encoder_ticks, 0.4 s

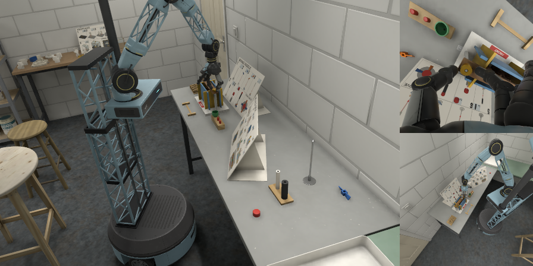R joints -30 33 19 117 -19 33 -80, 458 415 185, 0 0 -100, -80 60 0, 37, tips 0 -31 176, 30 124 157, 0 29 178, -30 125 157. Torso joints 644. Base. Camera 855 -1483 1034, -23 82 -52, 97 21 -11
1705,2428,2270,3380,1828,2419,1138,37,0,-31,176,30,124,157,0,29,178,-30,125,157,644,0,0,2048

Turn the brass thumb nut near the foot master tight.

1727,2434,2286,3381,1844,2412,1122,37,0,-31,175,30,124,157,0,29,178,-30,125,157,644,0,0,2048
